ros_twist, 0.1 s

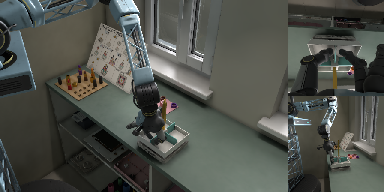R 589 -199 91, 17 12 -98, -37 93 5, 17, tips 0 -21 176, 30 121 160, 0 19 178, -30 123 158. Base. Camera 165 -1034 1009, 33 73 -59, 91 -41 0

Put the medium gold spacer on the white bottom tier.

twist: {linear: {x: 0.000, y: 0.000, z: 0.090}, angular: {x: 0.00, y: 0.00, z: 0.00}}
gripper: {position: 0.017}
thumb: {thumb_x: 0.000, thumb_y: 0.000, thumb_z: 0.000}
index: {index_x: 0.000, index_y: 0.000, index_z: 0.000}
middle: {middle_x: 0.000, middle_y: 0.000, middle_z: 0.000}
ring: {ring_x: 0.000, ring_y: 0.000, ring_z: 0.000}
cmd_vel: {linear: {x: 0.000, y: 0.000}, angular: {z: 0.00}}
